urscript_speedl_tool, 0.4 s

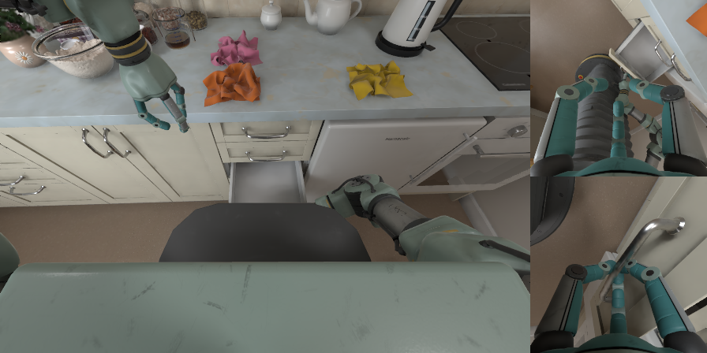R 20 819 247, -4 92 40, -2 -40 92, 0, tips 0 -12 144, 5 1 145, -4 2 145. L -208 334 341, 9 100 0, 26 -2 96, 36, tips 0 26 146, 23 -13 147, -22 -13 146. Base. Head 0 60. Camera 1325, 0 87 50, 100 0 0

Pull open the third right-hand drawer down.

speedl(in_tool([0.000, -0.002, 0.005, 0.00, 0.00, 0.00]), a=5) # right
rq_move(184) # right
set_thumb([0.000, 0.001, 0.002]) # right
set_index([0.005, -0.001, 0.001]) # right
set_middle([-0.004, 0.000, 0.002]) # right
speedl(in_tool([0.000, 0.000, 0.000, 0.00, 0.00, 0.00]), a=5) # left
rq_move(190) # left
set_thumb([0.000, 0.000, 0.000]) # left
set_index([0.000, 0.000, 0.000]) # left
set_middle([0.000, 0.000, 0.000]) # left
set_base([0.000, 0.000, 0.000])
set_head([0.00, 0.00])
